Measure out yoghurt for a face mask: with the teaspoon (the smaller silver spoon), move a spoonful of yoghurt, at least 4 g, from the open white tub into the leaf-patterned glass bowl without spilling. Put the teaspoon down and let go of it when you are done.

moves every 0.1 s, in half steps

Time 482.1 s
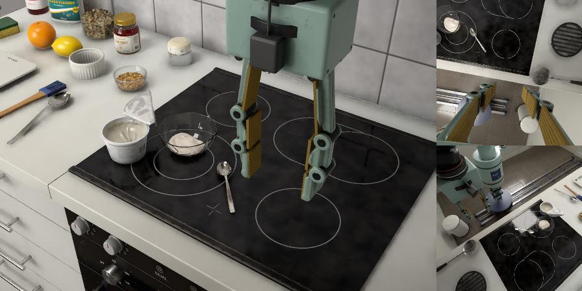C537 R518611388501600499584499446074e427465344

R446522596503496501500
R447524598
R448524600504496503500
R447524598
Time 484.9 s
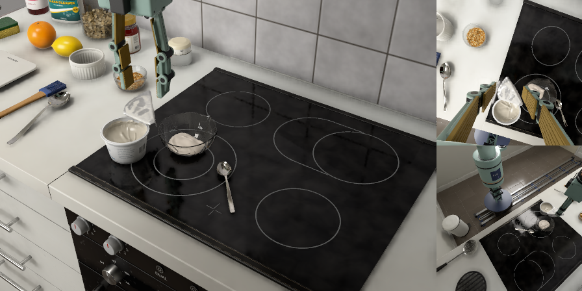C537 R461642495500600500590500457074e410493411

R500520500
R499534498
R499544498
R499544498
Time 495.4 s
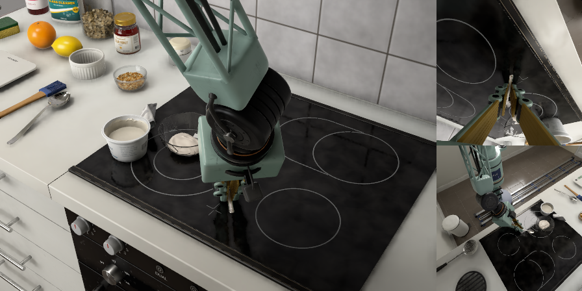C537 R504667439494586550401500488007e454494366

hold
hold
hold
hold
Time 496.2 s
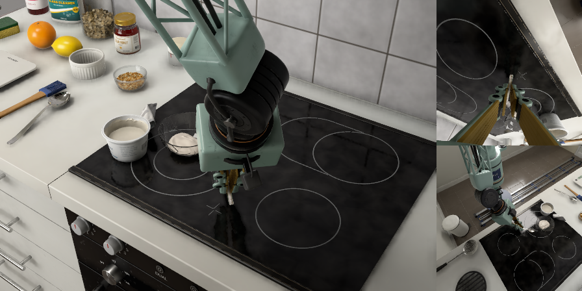C537 R504660439494587548401501487007e449489365

R482412518478482495500
R475416523474476492500
R466432532468470489500
R460448537464466486500
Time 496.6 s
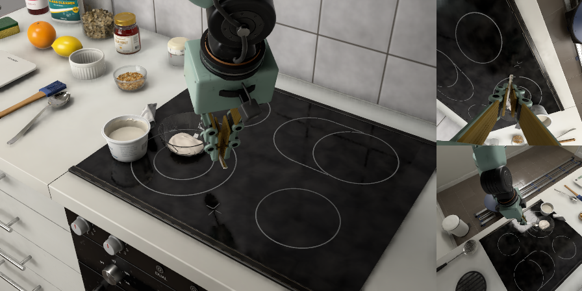C537 R499643443492594532404502471007e436480369

R454464544463462482500
R451472546463460482500
R446480550464458480500
R440482551466458476500
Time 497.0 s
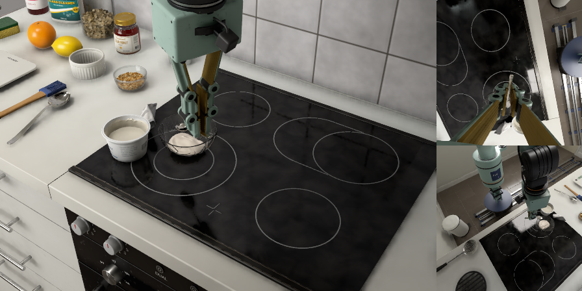C537 R489636452499600506417502445007e423479382

R435482553467458473500
R432482552471458472500
R427484552472458469500
R426488549474460468500
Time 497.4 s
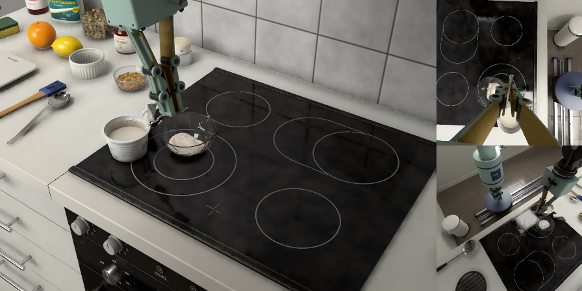C537 R477633462516598489434502424007e406479396

R427488546477462471500
R436492542479466475500
R460496523488480484500
R485500510
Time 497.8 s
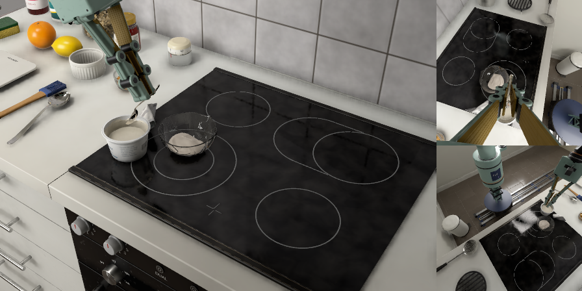C537 R463631471541589481457501410007e391479405

hold
R502500499
R502504499
R500524500
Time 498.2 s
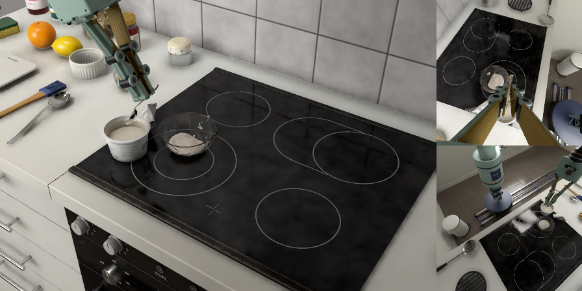C537 R463631471540590481457501410007e391479405

R500548500
R502562499
R500562500501498502500
R496554502503498505500
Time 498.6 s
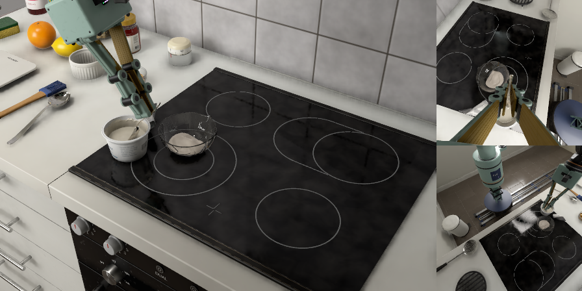C537 R463643471540590481457500410007e394484410

R493544503505500511500
R488532503509500520500
R490522502514500529500
R498510501516500534500
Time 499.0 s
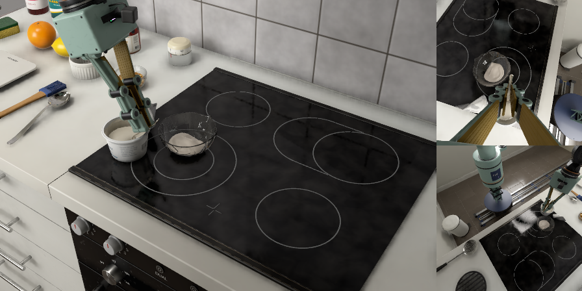C537 R461650471530594485457499410007e398486410

R505504497518500538500
R512498497519500540500
R514494493521500539500
R518492491520500537500
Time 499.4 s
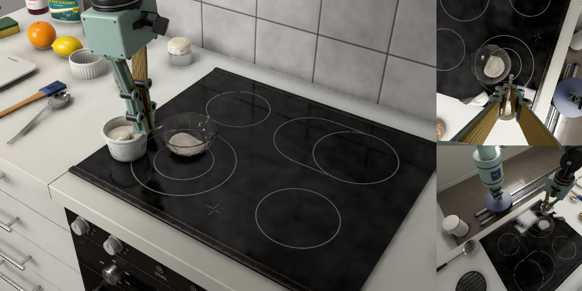C537 R462650471505600497457499410007e410485402

R520488491518500538500
R521482492518502538500
R521478492518502538500
R521470492519500535500
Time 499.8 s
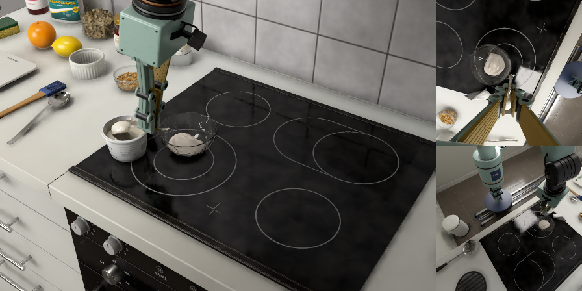C537 R466647469481598508457499410007e423487395

R519470493517500532500
R513478494510500522500
R505492497505500511500
hold
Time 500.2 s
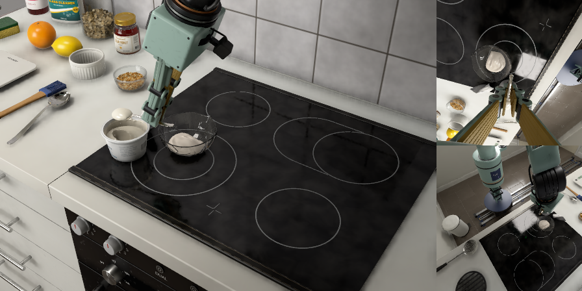C537 R469643468467593516457500410007e432490390

hold
hold
hold
hold
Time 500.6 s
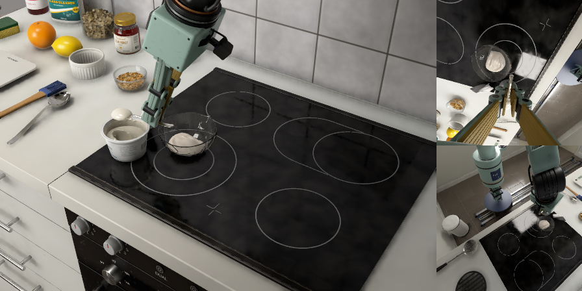C537 R469643468466593516457500410007e432490390

hold
hold
hold
hold
